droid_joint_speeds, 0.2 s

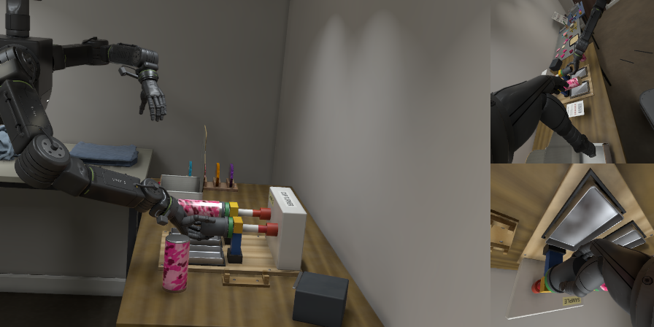R joints 29 52 -59 91 6 -21 -87, 591 -272 104, 100 -6 0, 3 50 -87, 41, tips 12 14 104, 17 66 105, 3 68 105, -11 62 101, -23 62 92. L joints 100 63 -96 123 105 -55 -14, 416 141 333, -3 0 -100, -34 94 1, 81, tips 12 21 98, 18 -99 98, 3 -100 100, -11 -100 96, -23 -96 80. Torso joints 840. Base. Camera 377 -1784 624, 19 96 -22, 98 -17 9

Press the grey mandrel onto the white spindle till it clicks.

[-0.02, 0.01, 0.01, 0.02, -0.01, -0.01, 0.01, 0.68, 0.000, 0.000, 0.000, 0.000, 0.000, 0.000, 0.000, 0.000, 0.000, 0.000, 0.000, 0.000, 0.000, 0.000, 0.000, 0.00, -0.01, 0.00, -0.02, 0.01, 0.00, -0.01, 0.00, 0.000, 0.000, 0.000, 0.000, 0.000, 0.000, 0.000, 0.000, 0.000, 0.000, 0.000, 0.000, 0.000, 0.000, 0.000, 0.000, 0.000, 0.000, 0.00]
